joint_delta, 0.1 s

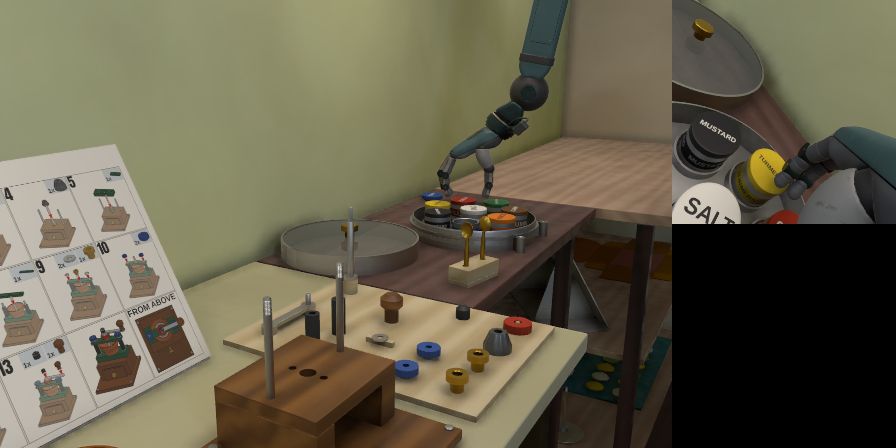R joints -10 58 112 -27 0, 569 107 944, 0 0 -100, 98 17 0, 61, tips 15 8 124, 23 85 125, 6 84 125. Torso joints 864. Base. Camera 160 1484 1250, 45 -86 -26, -89 -46 -1

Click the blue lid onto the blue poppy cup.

R555512456533500499t500500500i500500500m500500500 B500500500
